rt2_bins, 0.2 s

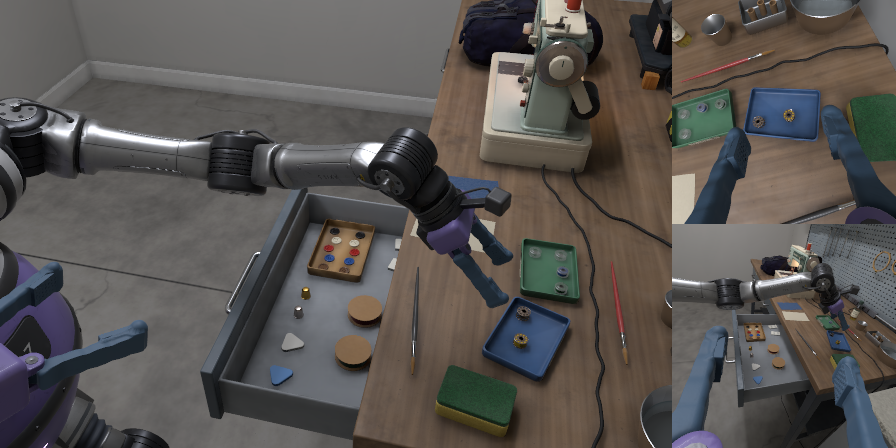R 398 -87 456, 33 92 -22, 93 -36 -7, 100. L 773 234 280, 67 -3 -74, -4 -100 0, 70. Camera 708 -410 874, -19 75 -64, 97 24 0

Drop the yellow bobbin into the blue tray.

1 128 128 128 128 128 128 0 128 128 128 128 128 128 77
